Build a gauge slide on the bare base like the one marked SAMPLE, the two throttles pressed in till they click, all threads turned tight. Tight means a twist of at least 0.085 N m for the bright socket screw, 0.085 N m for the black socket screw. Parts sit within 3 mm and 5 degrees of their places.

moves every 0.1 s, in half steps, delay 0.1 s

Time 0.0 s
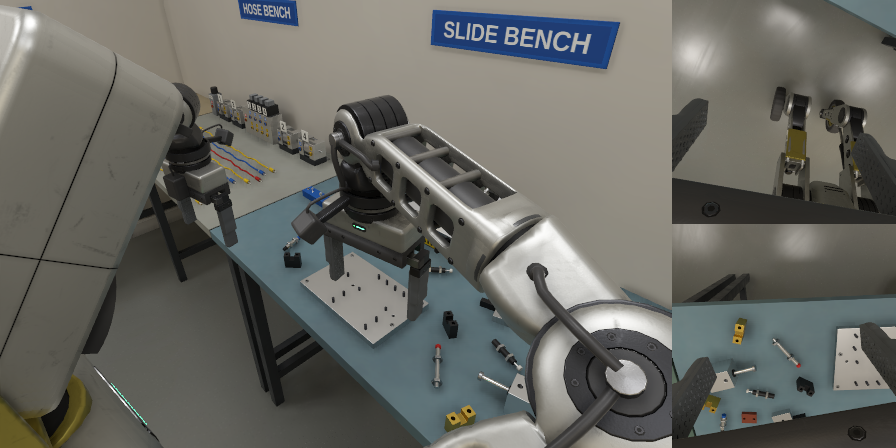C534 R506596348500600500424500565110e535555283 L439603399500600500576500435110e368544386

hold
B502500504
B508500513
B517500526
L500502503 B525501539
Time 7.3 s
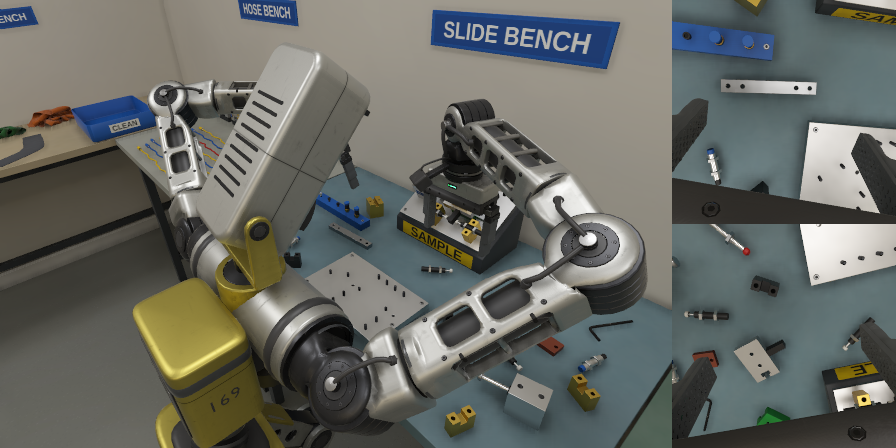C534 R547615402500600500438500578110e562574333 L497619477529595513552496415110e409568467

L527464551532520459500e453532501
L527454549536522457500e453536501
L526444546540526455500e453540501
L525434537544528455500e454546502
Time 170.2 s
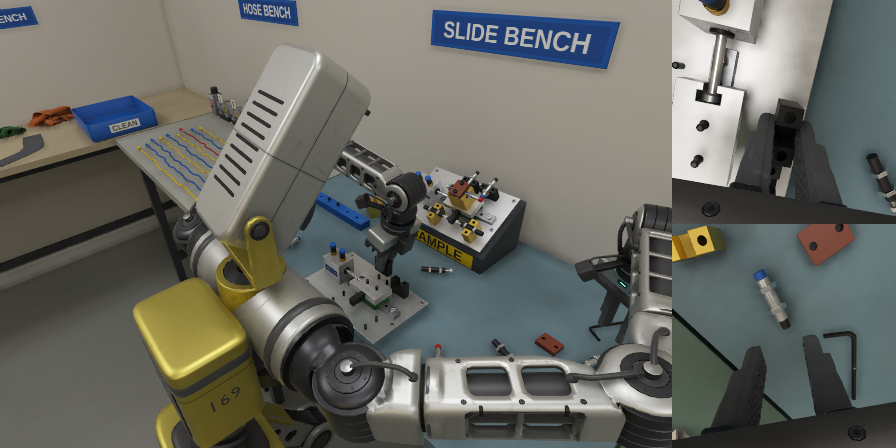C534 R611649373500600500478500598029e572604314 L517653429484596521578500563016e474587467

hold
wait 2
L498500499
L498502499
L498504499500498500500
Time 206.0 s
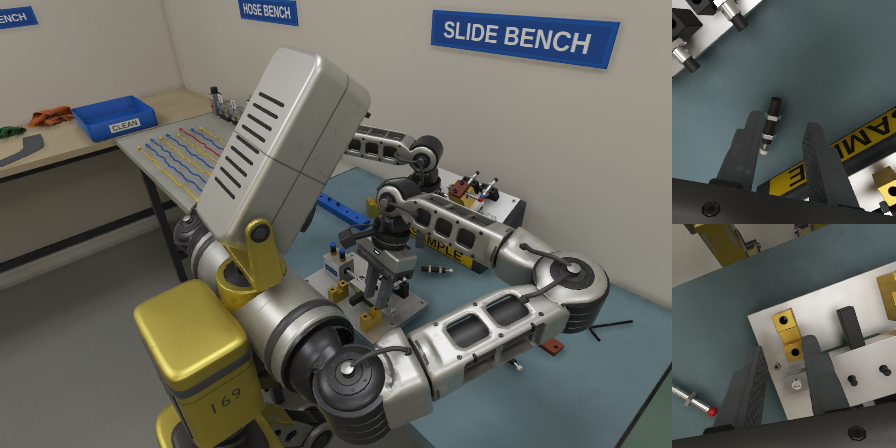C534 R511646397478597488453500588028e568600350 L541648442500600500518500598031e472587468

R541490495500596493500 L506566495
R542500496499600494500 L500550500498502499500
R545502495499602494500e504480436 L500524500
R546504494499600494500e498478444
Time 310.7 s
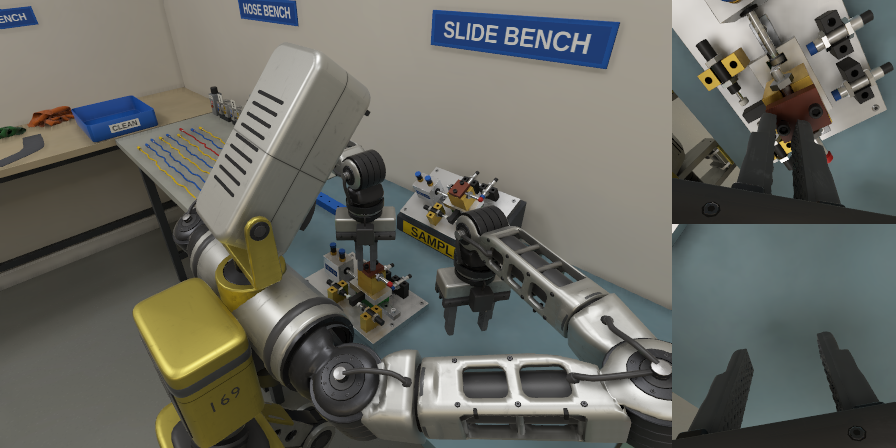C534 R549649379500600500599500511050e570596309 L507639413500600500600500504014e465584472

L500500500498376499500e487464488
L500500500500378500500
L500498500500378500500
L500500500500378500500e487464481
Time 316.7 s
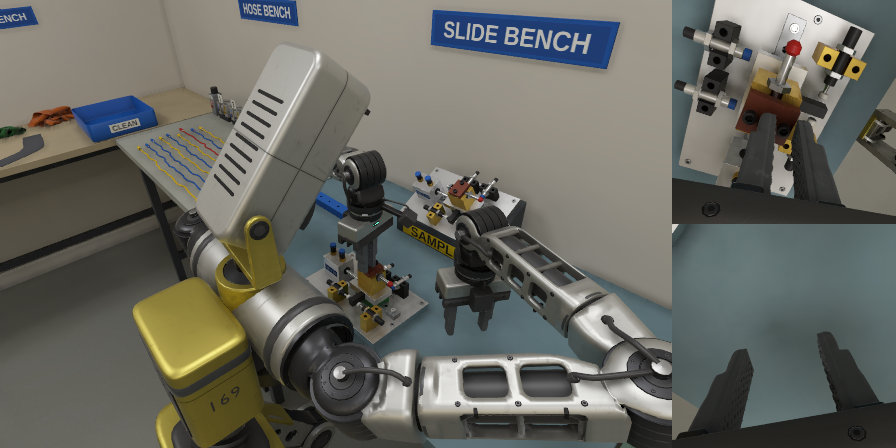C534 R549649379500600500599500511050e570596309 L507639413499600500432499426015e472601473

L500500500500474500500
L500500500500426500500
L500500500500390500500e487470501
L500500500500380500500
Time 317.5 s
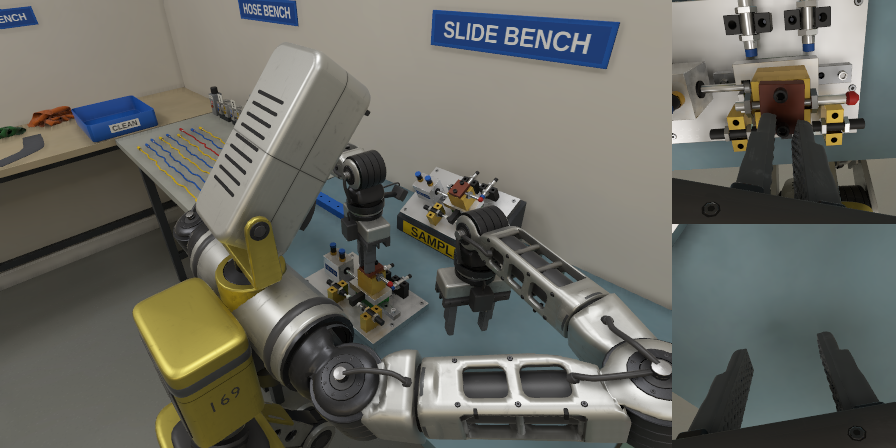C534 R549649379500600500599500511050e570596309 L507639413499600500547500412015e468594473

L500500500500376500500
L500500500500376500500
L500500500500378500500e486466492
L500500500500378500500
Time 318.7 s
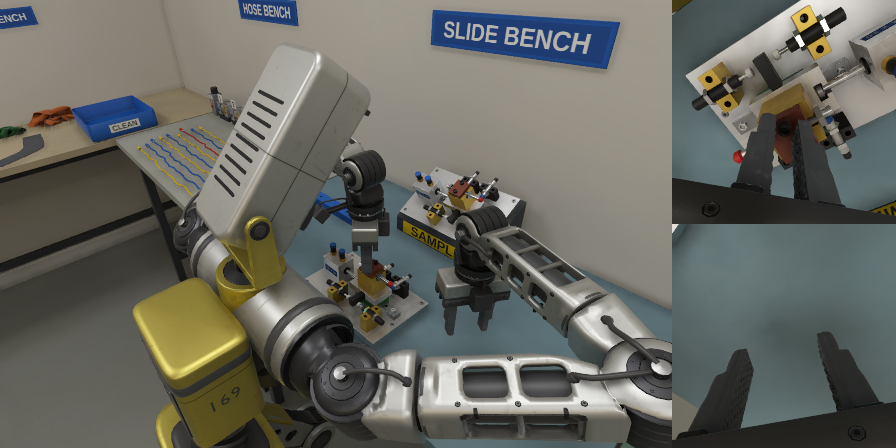C534 R549649379500600500599500511050e570596309 L507639413500600501497499600015e461573467

L500500500500378500500e487460473
L500500500500378500500
L500500500500378500500
L500500500500378500500
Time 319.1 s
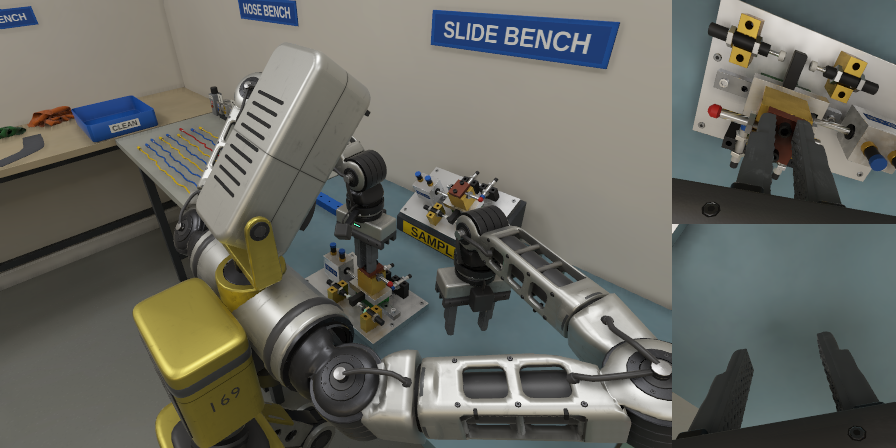C534 R549649379500600500599500511050e570596309 L507639413500600500420500560015e458565461

L500500500500378500500
L500498500500378500500e484456454
L500500500500404500500
L500500500501452498500
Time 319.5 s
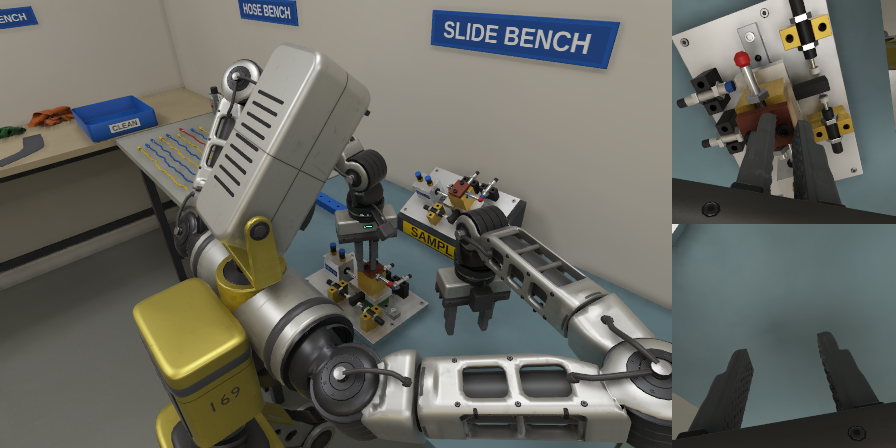C534 R549649379500600500599500511050e570596309 L507639413499600500403500477015e455556454

L500500500500488500500
hold
hold
L500500500500500500486
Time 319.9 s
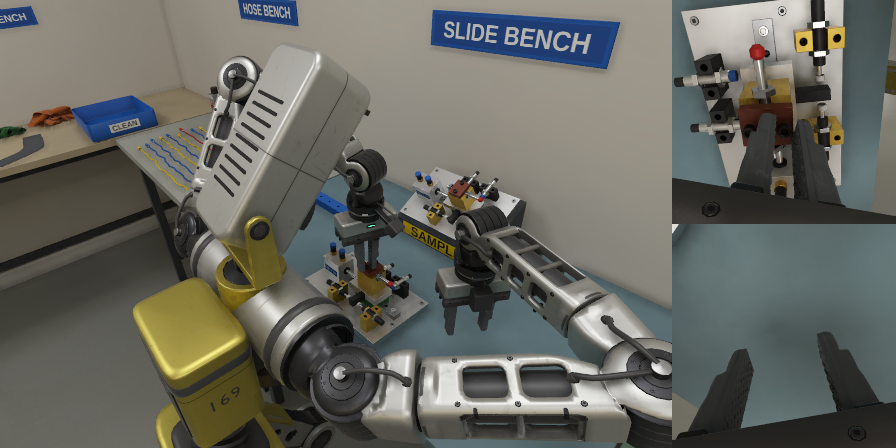C534 R549649379500600500599500511050e570596309 L507639413499600500406500466015e454554451

hold
hold
hold
L500500500500528500500
L500500500500576500500
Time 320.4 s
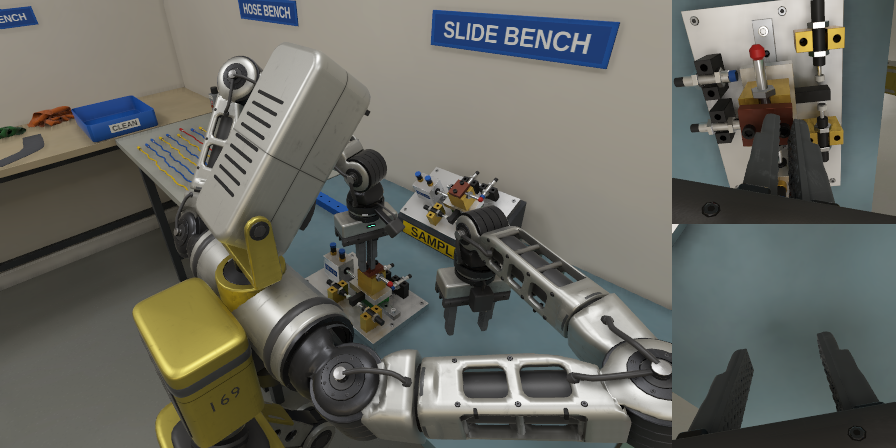C534 R549649379500600500599500511050e570596309 L507639413500600500406500466009e454554451

L500500500500608500500
L500500500500620500500
L500500500500622500500
L500500500500622500500
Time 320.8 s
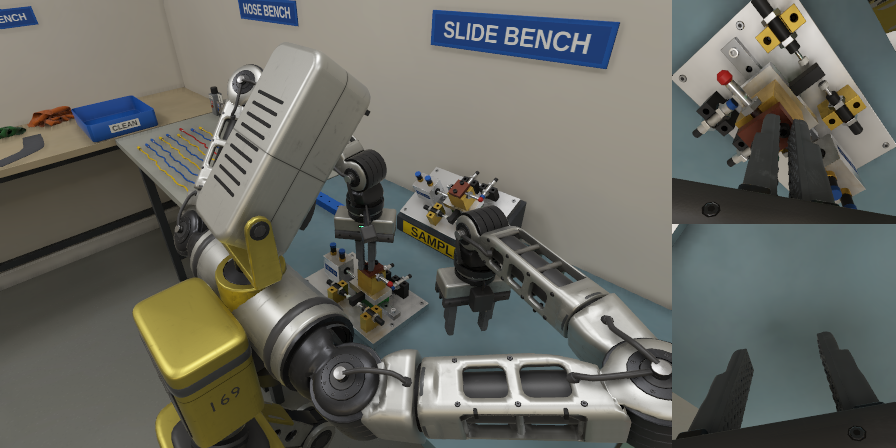C534 R549649379500600500599500511050e570596309 L507639413500600501406500533009e456561458

L501500498500622500500e512536528
L501500498500622500500
L503500500500622500500
L502500501500622500500
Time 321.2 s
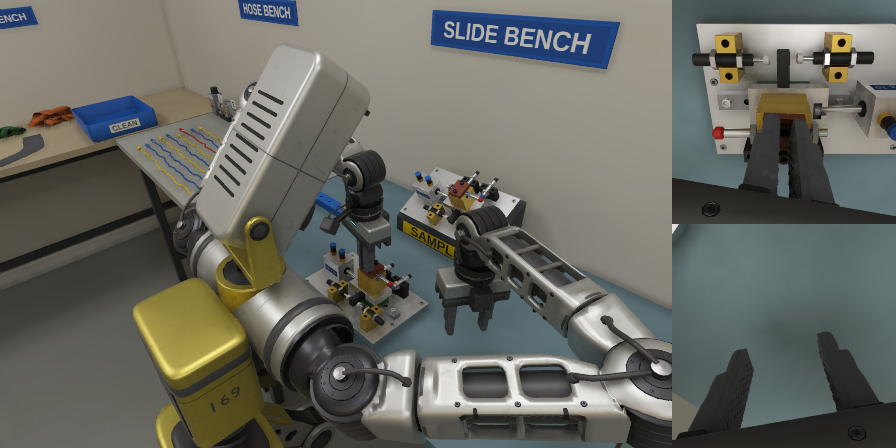C534 R549649379500600500599500511050e570596309 L507639413500600501466499594009e459569465

L500500500498622499500e510534520
L501500498500622500500
L501500498500622500500
L501500498499622502500
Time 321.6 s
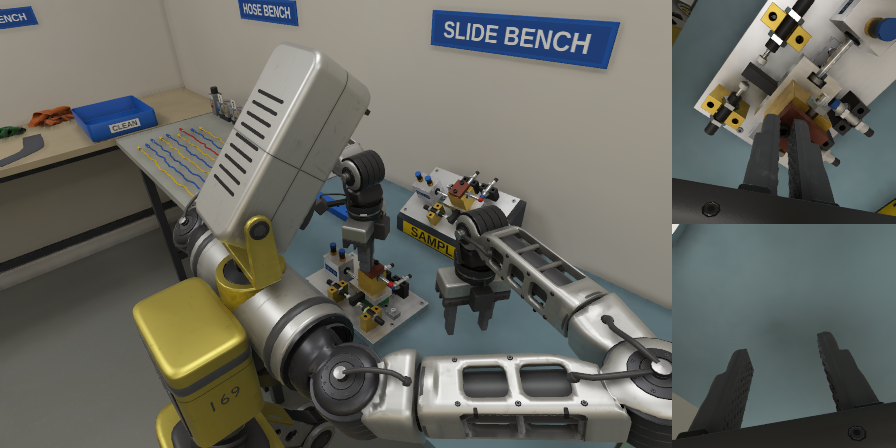C534 R549649379500600500599500511050e570596309 L507639413501600500552499585009e462577469

L500500497499622502500e511534513
L500500497500622500500
L500500497500622500500
L500500497499622502500e511530508
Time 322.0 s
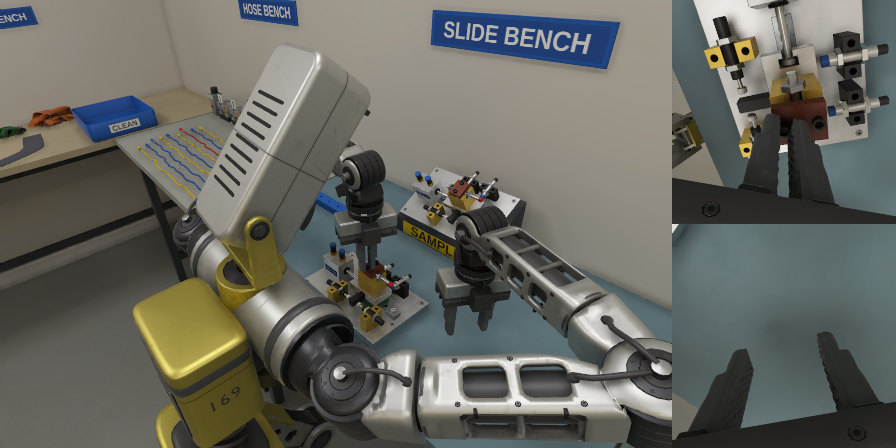C534 R549649379500600500599500511050e570596309 L507639413501600500599499513009e465584472

L498500499499622502500
L498500499500624500500
L500500500500624500500e513530502
L500500500500622500500
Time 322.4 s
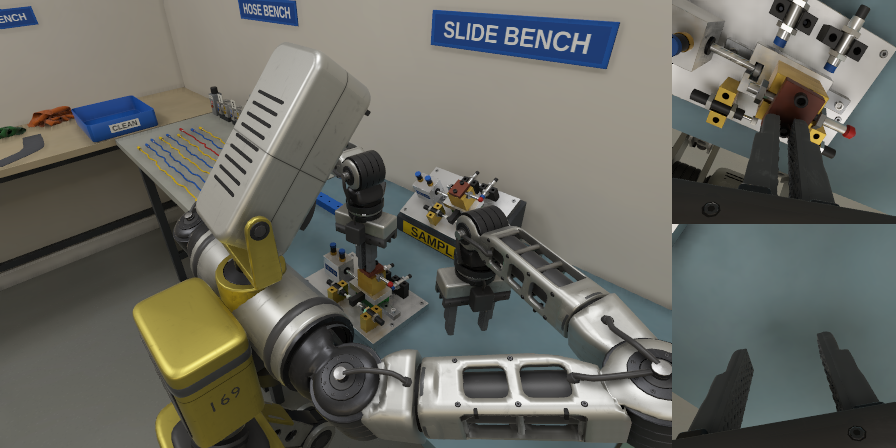C534 R549649379500600500599500511050e570596309 L507639413500600500572500431009e467591473

L500500500499622502500
L498500499500622500500e510524500
L498500499500622500500
L497500500500622500500
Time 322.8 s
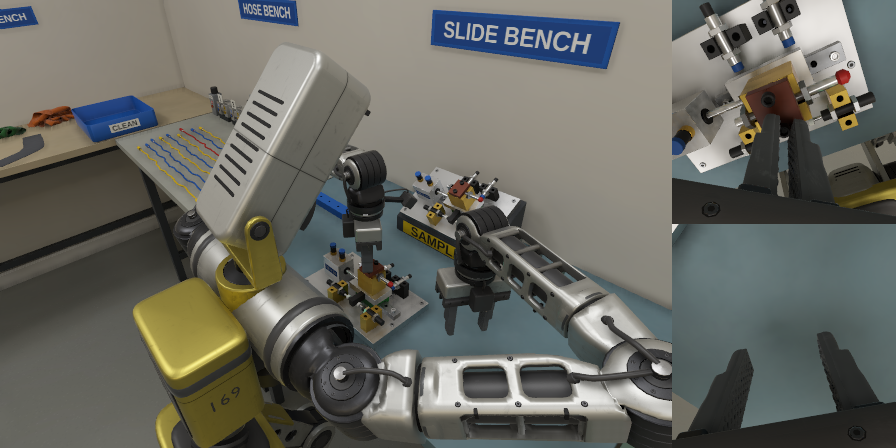C534 R549649379500600500599500511050e570596309 L507639413500600500492500400009e470597473

L499500502500596500500
L500500500500548500500
L500500500502514501500
hold
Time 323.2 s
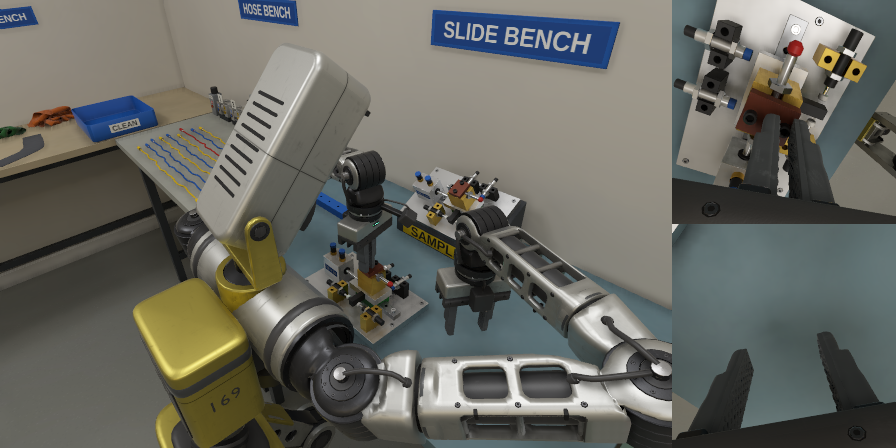C534 R549649379500600500599500511050e570596309 L507639413500600500433500426009e472602473

hold
L500500500500498500510
L500500500500500500505
L500500500500500500500
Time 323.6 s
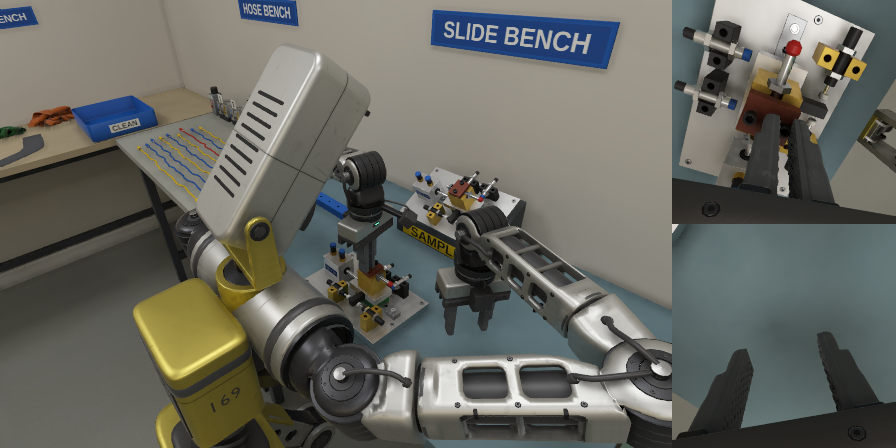C534 R549649379500600500599500511050e570596309 L507639413499600500432500426014e472602473

hold
L500500500500472500500e493486503
L500500500500426500500
L500500500500392500500
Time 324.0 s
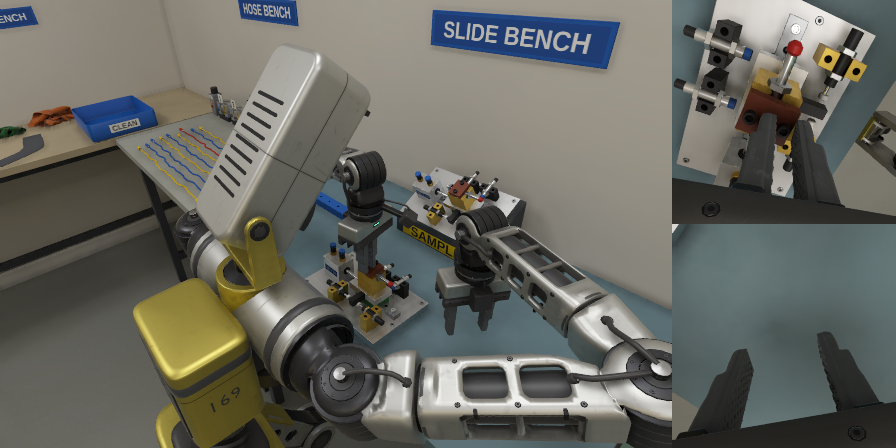C534 R549649379500600500599500511050e570596309 L507639413499600500438500422014e471601473

L500500500500380500500
L500500500500378500500e487472501
L500500500500378500500
L500500500500378500500
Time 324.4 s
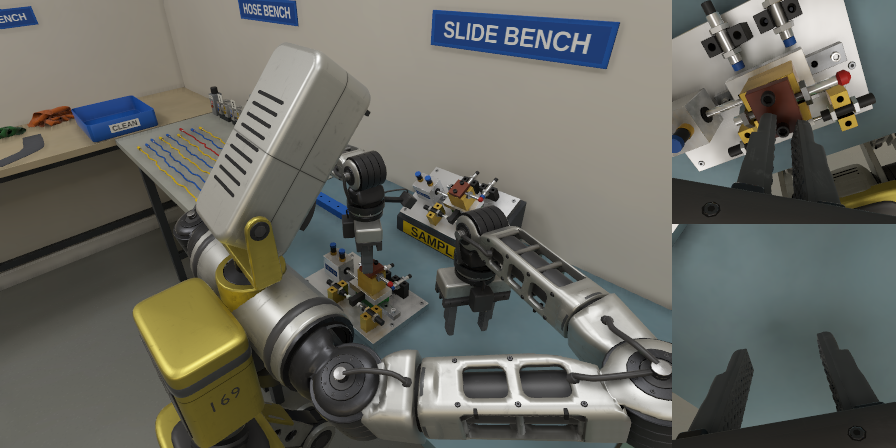C534 R549649379500600500599500511050e570596309 L507639413499600500516500401014e469595473

L500500500500376500500e487470498
L500500500500376500500
L500500500498378499500
L500500500498378499500e487470493
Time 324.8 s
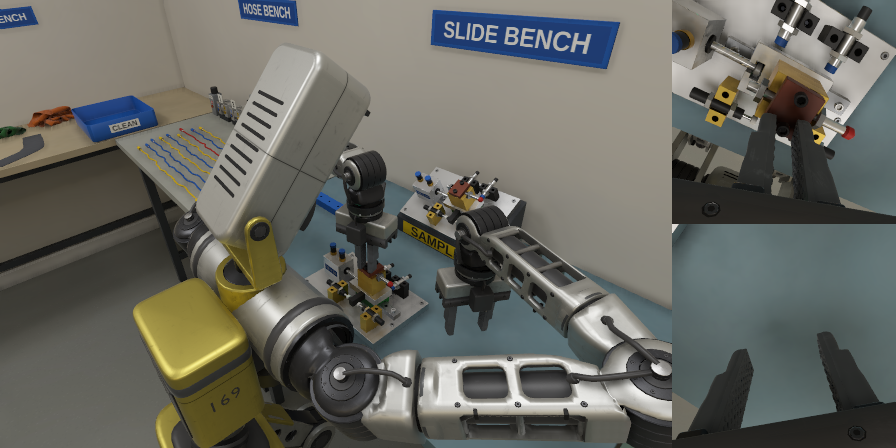C534 R549649379500600500599500511050e570596309 L507639413499600500587500451014e467589473

L500500500500378500500
L500500500500378500500
L500500500500378500500e487464488
L500498500500378500500
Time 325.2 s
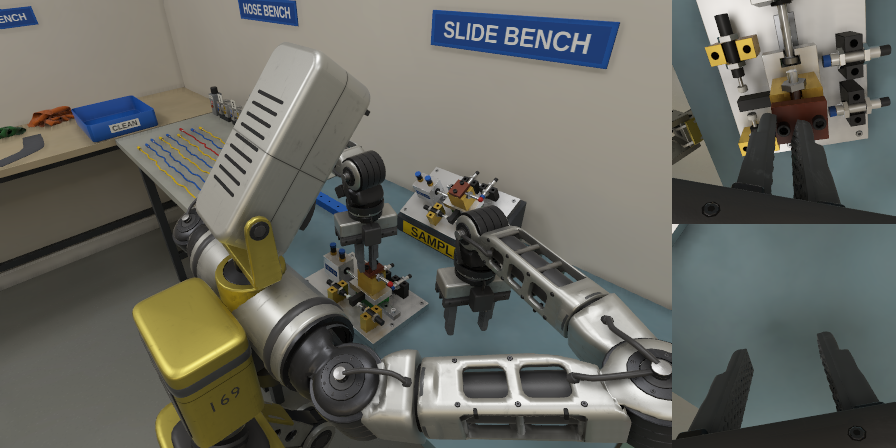C534 R549649379500600500599500511050e570596309 L507639413500600499593500537014e464583471

L500498500500378500500
L500500500500378500500
L500500500500378500500e487460481
L500500500500378500500
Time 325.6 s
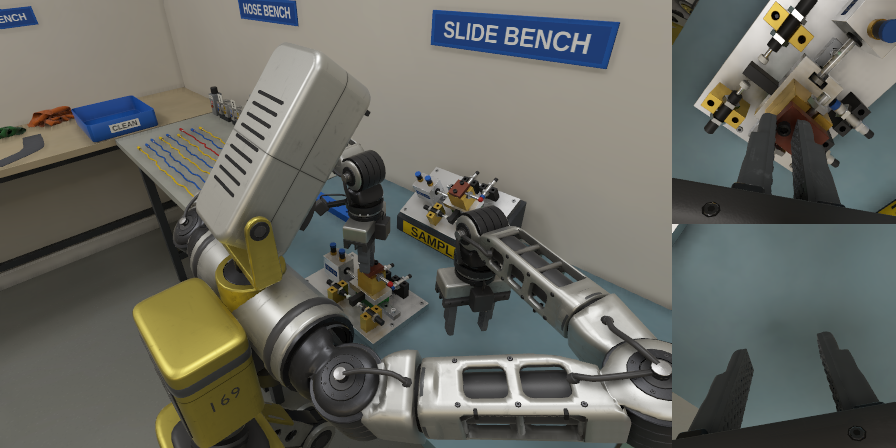C534 R549649379500600500599500511050e570596309 L507639413501600500530500595014e462576468

L500500500500378500500
L500500500500378500500
L500500500500378500500e485458470
L500500500500378500500
